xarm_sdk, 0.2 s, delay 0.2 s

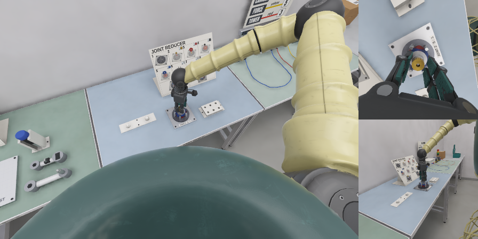R 633 -132 93, 0 -1 -100, -87 50 0, 38. Base. Head -12 60. Camera 116 -15 851, 50 -10 -86, -21 -98 0
arm.set_servo_cartesian([633.3, -132.2, 92.5, -179.8, -0.6, -119.8])
arm.set_gripper_position(285)
base.move(0.0, 0.0, 0.0)
head.move(-11.9, 59.5)

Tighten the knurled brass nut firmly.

arm.set_servo_cartesian([633.6, -131.5, 93.3, -179.8, -0.5, -119.8])
arm.set_gripper_position(133)
